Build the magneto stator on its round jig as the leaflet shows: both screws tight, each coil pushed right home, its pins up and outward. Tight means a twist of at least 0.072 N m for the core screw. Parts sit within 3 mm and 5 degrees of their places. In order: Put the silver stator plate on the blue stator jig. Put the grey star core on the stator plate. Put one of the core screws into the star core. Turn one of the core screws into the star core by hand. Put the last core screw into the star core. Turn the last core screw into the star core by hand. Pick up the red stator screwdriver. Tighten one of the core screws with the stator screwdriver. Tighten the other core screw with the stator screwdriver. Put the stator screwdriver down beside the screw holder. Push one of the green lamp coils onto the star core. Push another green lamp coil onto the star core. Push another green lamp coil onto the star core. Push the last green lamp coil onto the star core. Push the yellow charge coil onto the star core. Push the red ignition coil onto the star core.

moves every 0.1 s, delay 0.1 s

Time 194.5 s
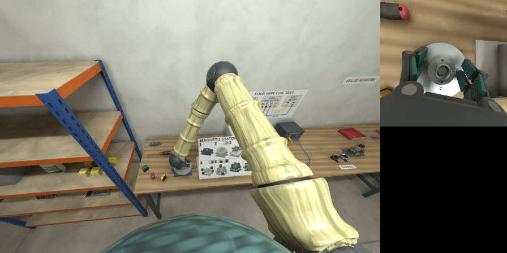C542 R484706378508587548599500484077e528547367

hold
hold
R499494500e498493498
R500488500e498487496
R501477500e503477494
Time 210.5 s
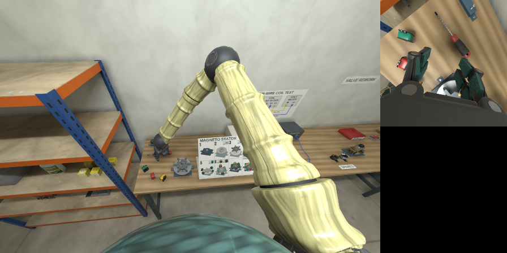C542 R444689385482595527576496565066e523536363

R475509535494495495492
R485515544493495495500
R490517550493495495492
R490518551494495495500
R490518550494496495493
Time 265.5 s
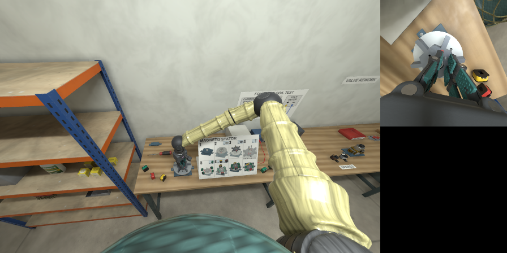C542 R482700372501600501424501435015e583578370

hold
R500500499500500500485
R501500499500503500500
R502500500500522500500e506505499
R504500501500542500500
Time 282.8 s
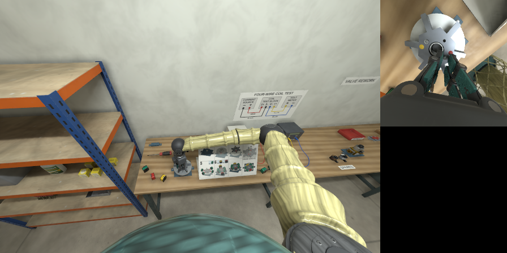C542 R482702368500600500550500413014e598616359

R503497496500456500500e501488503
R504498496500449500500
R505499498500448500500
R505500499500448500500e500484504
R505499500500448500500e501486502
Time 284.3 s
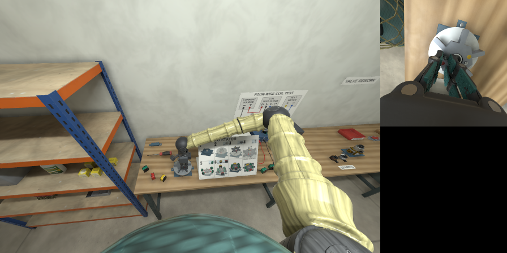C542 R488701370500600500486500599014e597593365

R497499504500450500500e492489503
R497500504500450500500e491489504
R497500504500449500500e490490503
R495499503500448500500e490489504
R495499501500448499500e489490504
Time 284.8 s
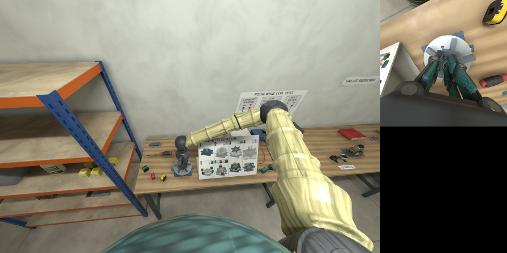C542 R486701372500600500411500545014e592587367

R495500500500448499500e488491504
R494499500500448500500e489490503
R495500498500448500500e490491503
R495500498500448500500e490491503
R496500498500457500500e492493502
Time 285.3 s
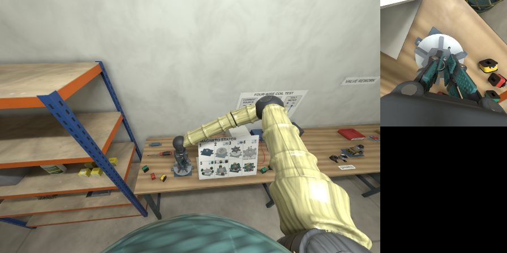C542 R483701372500600500413500451014e587582369

R497501498500472500500
R499501498500486500500
R500500499500495500500
hold
hold
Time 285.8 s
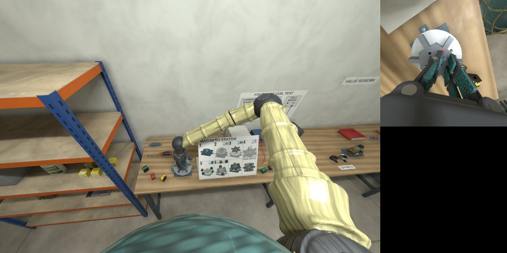C542 R482701371500600501437500423014e584580369

R500500500500500500485
R500501500
R500502500500504500500
R501502501500522500500
R503502502500541500500e507509498
R504502502500551500500
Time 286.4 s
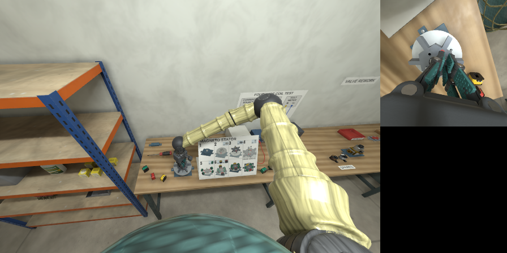C542 R482701372500600500427500432007e584580369

R505502501500553500500e511512496
R505502500500553500500e512512496
R505502499500553500500e512512496
R505502498500553500500e511512496
R505501497500552500500e509512496
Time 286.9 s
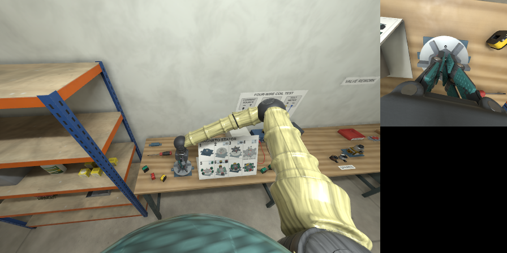C542 R485701373500600500402500522007e590586368

R504501496500552500500e509512496
R503501495500551500500e509512496
R502501495500551500500e508513496
R501501494500551500500e507513496
R500501494500550500500e507513496
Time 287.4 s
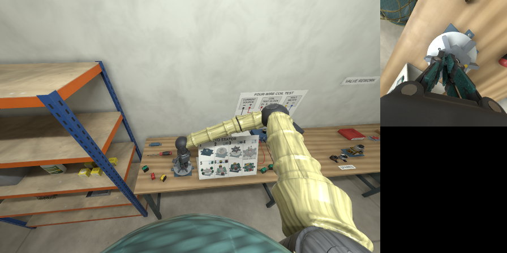C542 R487701371500600500462500593007e595592365

R499501494500550500500e506514496
R499501494500551500500e505515496
R497501494500550501500e504514496
R497501494500550501500e503515496
R496501495499551501500e502516496
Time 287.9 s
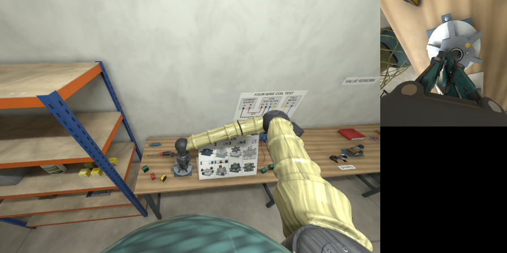C542 R487701368500600501552499585007e598599363

R495501496499552500500e501516496
R494501497499553500500e500516497
R494501498500553501500e500517496
R494501499500553501500e500517496
R494501500500553501500e500517495
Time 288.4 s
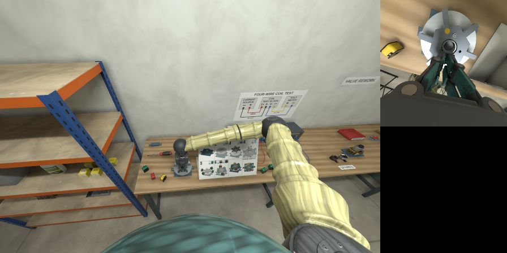C542 R485701367500600501600500505007e599607362

R494501501500552501500e500517495
R494501502500552501500e500517495
R495501502500546501500e500514496
R496501501500532501500e500511496
R497501500500518501510
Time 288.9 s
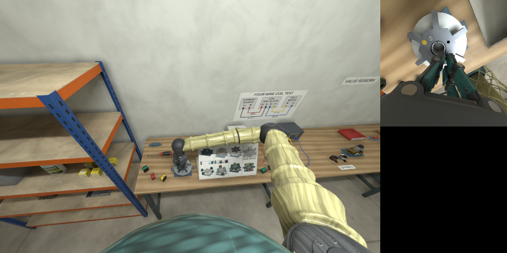C542 R482702368501600500563500422007e598615360

R498501499500507501507
hold
hold
R500500499500490500500
R502498498500469500500
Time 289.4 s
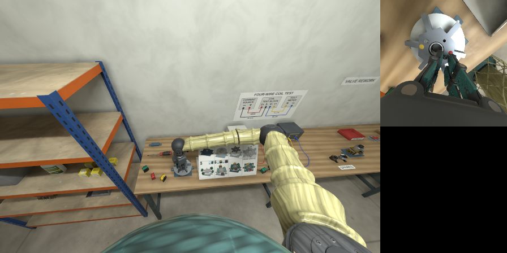C542 R482702368500600500550500413015e599616359

R503497497500453500500e501485504
R504498497500448500500
R505499498500448500500e500484504
R505500499500448500500e501486503
R505500500500448500500e501485503
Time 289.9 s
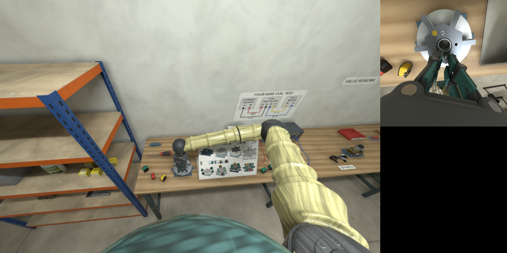C542 R484701367500600500597500475015e599609361

R505500501500449499500e500485503
R505499502500449500500e500485503
R504500502500448500500e500486502
R504499503500448500500e498486503
R503499504500449499500e497486503
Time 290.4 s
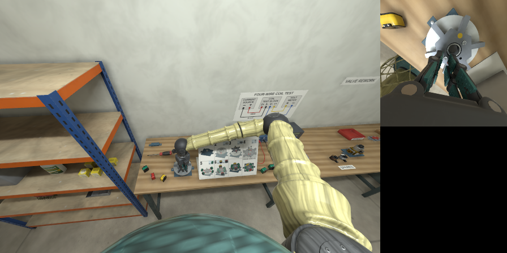C542 R487701367500600501575500567015e599601363

R502500505500450499500e495486504
R500500505499451500500e495487503
R500500505499451500500e495488503
R499499505500450500500e493487504
R498499505500449500500e492488504
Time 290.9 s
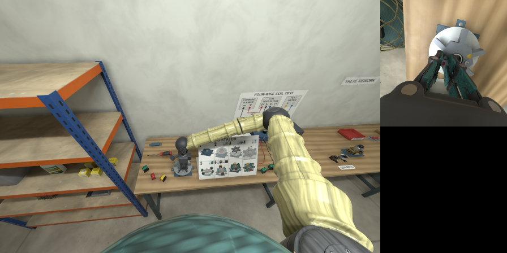C542 R488701370500600500490500600015e597594365

R497500504500449500500e491489504
R496500504500448500500e491489504
R496500503500448500500e490489504
R495499502500448500500e490489504
R495499501500448500500e490490503
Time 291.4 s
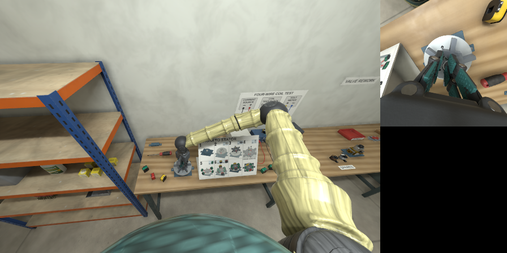C542 R486701372500600500412500548015e592587367

R495500500500449500500e489489504
R495499499500448500500e489490503
R495500497500448499500e490492503
R495499498500452500500e489491503
R497502497500465500500e493496501
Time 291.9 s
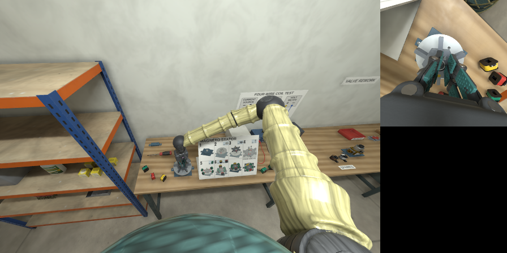C542 R483701372500600500411500454015e586582369

R498501499500479500500
R499501499500491500500
R500500499500498500500
hold
R500500500
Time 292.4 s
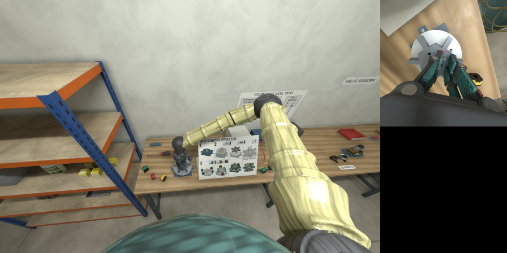C542 R482701371500600500434500425015e584580369

R500500500500500500485
R500501500
R500501500500505500500
R502501501500525500500
R503501502500544500500e507508498
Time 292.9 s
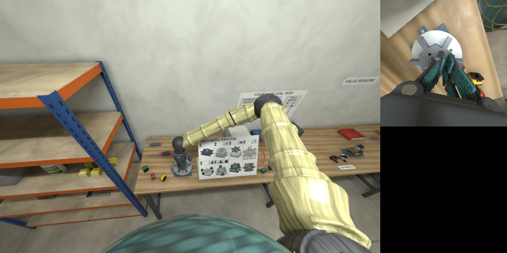C542 R483701372500600500428500430007e584580369

R504501502500551500500e511512496
R505501501500552500500e511513496
R505501500500552500500e510511496
R505501499500552500500e511511496
R505501498500552500500e510511496
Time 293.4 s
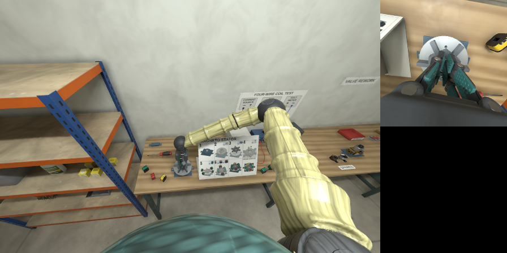C542 R485702373500600500402500518007e590586368

R505501497500552500500e510511496
R504501496500552500500e508512496
R503501495500551500500e508512496
R502501495500551500500e507513496
R502501494500551500500e507513496
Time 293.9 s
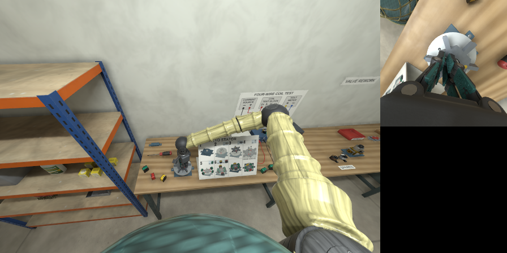C542 R487702371500600501459499591007e595591366

R500501494500551500500e506514496
R499501494499551500500e505515496
R498501494499551500500e504515496
R497501494500552500500e503515496
R496501494500552500500e503515496
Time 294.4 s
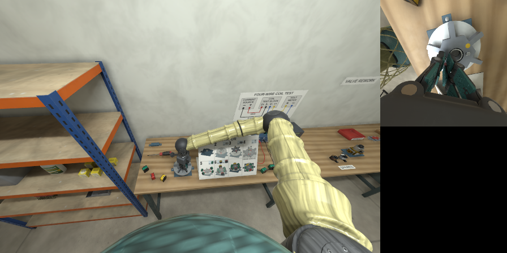C542 R487702368500600501552499585007e598598363

R496501495499551500500e502516496
R495501496499551501500e501516496
R494501497500552501500e501516496
R494501498500551501500e500516496
R494500499499551501500e500516496
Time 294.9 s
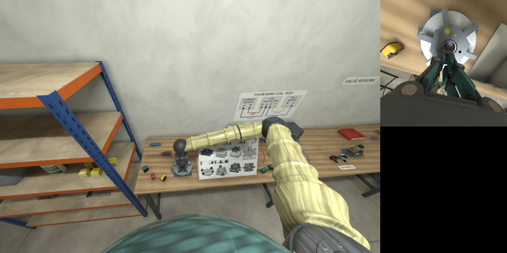C542 R485702367500600501600500505007e599606362

R494500500499552501500e500517495
R494500501500552501500e500518495
R494500501500550501500e499516495
R496500501500537501500e499513496
R497500500500521501510
